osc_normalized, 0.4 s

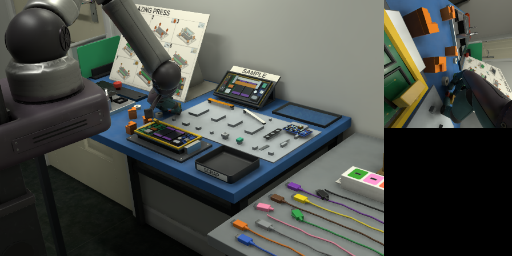R 524 254 -1, 62 11 -78, -19 98 -1, 9, tips 18 30 106, 17 65 108, 6 44 74, -10 40 66, -22 39 60. Base. Camera -308 -952 617, 54 73 -42, 78 -63 -8

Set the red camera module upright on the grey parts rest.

[0.000, 0.000, 0.000, 0.000, 0.000, 0.000, 0.96, -0.001, 0.031, 0.004, 0.008, -0.027, 0.001, 0.000, 0.000, 0.000, 0.000, 0.000, 0.000, 0.000, 0.000, 0.000, 0.000, 0.000, 0.000]
